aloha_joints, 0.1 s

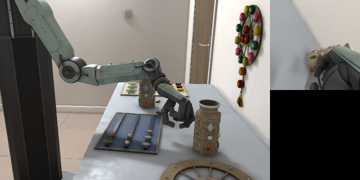R joints -47 24 76 -46 -65 20, 638 371 43, 37 -40 -84, 89 42 19, 6, tips 22 38 129, 24 75 131, 8 52 89, -14 48 79. Torso joints 644. Camera 1261 -188 431, -82 50 -29, 52 85 1
[-0.818, 0.414, 1.328, -0.795, -1.142, 0.356, 0.05, 0.022, 0.038, 0.129, 0.024, 0.075, 0.131, 0.008, 0.052, 0.089, -0.014, 0.048, 0.079, 0.644]

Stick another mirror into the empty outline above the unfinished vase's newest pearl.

[-0.792, 0.361, 1.448, -0.706, -1.212, 0.412, 0.05, 0.022, 0.039, 0.129, 0.024, 0.074, 0.131, 0.008, 0.052, 0.089, -0.014, 0.048, 0.079, 0.644]
